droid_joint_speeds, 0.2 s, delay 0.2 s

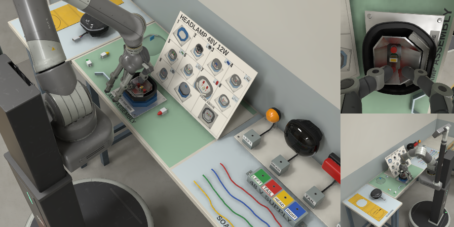R joints -85 41 -77 137 43 56 134, 401 109 66, 2 0 -100, -100 7 -2, 15, tips 0 -20 171, 30 118 163, 0 18 177, -30 116 163. Torso joints 732. Camera -305 -864 1322, 43 47 -77, 75 -66 1

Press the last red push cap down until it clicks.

[-0.18, -0.07, -0.25, -0.03, -0.25, 0.15, 0.10, 0.76, 0.000, 0.013, -0.005, 0.000, -0.006, 0.007, 0.000, -0.030, -0.007, 0.000, 0.003, -0.003, 0.002]
